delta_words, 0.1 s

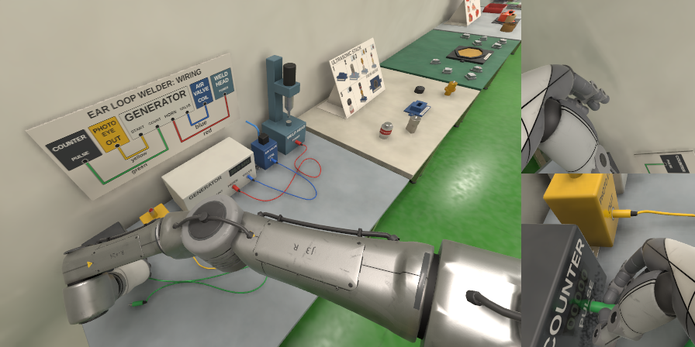R -449 666 282, -66 71 27, 68 41 61, 0, tips 18 40 122, 20 61 123, 7 49 68, -11 46 60. L -515 228 -95, 12 13 98, 90 -44 -5, 104, tips 9 10 133, 25 -112 135, 6 -113 135, -11 -113 131. Base. Camera 704, -5 71 70, 100 7 0

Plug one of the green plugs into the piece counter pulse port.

R left 2 up 1 away 4 tipaway 0t501511496i502489494m500500500r500500500 L left 1 down 1 away 1 tipaway 0 B500500500
